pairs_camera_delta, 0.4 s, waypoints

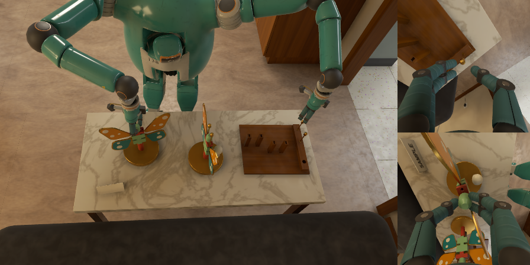R -232 -20 1149, -5 50 86, 3 -86 50, 16, tips 0 -17 145, 12 16 146, -12 16 146. L 449 -70 1282, -6 50 86, 67 -62 41, 26, tips 0 22 145, 12 -21 146, -12 -21 147. Base. Camera 1193, 6 -50 -86

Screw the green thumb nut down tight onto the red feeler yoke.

R: position x=-1 y=+0 z=+0 rotation rx=-2.8 ry=+26.0 rz=+44.3 grip=-15 thumb thumb_x=+0 thumb_y=+6 thumb_z=-2 index index_x=+0 index_y=-6 index_z=-2 middle middle_x=+0 middle_y=-5 middle_z=-2 | L: position x=+0 y=+0 z=+0 thumb thumb_x=+0 thumb_y=+0 thumb_z=+0 index index_x=+0 index_y=+1 index_z=+0 middle middle_x=+0 middle_y=+0 middle_z=+0 | base forward=+0 left=+0 turn_left=+0.0
